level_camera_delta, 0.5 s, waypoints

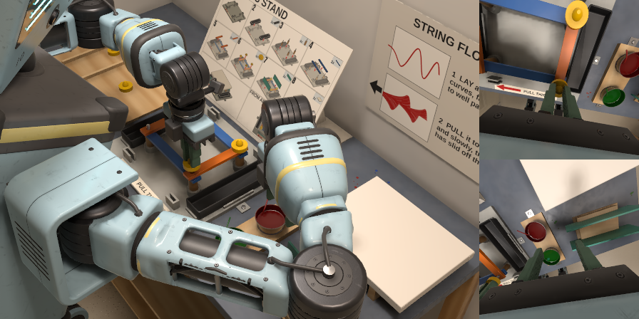R 72 848 758, 0 100 0, 43 0 -90, 62. L -103 881 921, 0 100 0, 60 0 -80, 15. Base. Camera 995, 0 69 72, 100 1 0

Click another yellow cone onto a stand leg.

R500500500 L500507501501500499493 B500500500
